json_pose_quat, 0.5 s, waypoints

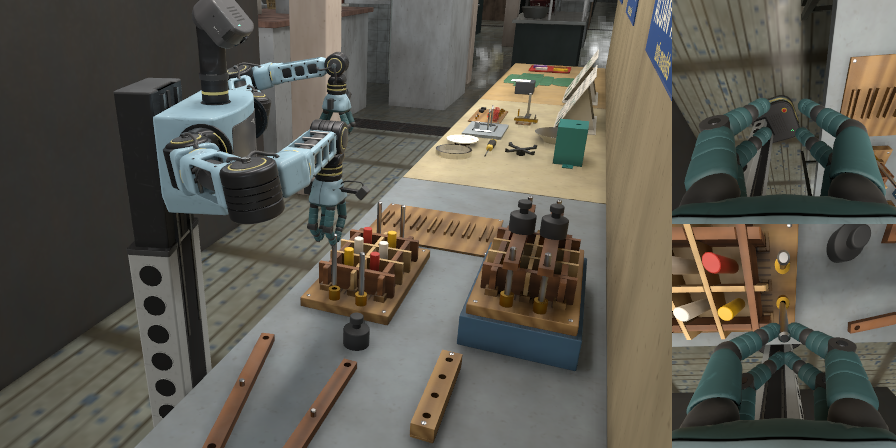R 331 -155 164, -1 -2 -100, -28 -96 2, 5, tips 19 -10 130, 19 11 130, -19 5 130, -19 -4 130. L 272 498 217, 0 0 -100, 94 -35 0, 28, tips 18 22 131, 19 -22 131, -19 -22 131, -19 21 131. Base. Camera 488 -1312 693, -11 91 -39, 99 12 0
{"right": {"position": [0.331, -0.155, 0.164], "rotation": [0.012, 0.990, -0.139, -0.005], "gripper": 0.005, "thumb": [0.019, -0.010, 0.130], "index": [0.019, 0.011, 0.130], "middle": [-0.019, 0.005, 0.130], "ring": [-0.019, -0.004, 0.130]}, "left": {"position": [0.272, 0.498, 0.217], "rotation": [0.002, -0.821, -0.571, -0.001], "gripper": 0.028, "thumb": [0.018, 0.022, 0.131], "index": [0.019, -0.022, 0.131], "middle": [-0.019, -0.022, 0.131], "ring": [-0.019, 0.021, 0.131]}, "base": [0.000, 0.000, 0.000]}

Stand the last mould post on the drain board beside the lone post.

{"right": {"position": [0.332, -0.157, 0.152], "gripper": 0.001, "thumb": [0.019, 0.011, 0.119], "index": [0.019, -0.024, 0.106], "middle": [-0.019, -0.027, 0.106], "ring": [-0.019, 0.028, 0.106]}, "left": {"rotation": [0.003, -0.822, -0.569, -0.003], "thumb": [0.018, 0.023, 0.131], "ring": [-0.019, 0.022, 0.131]}}
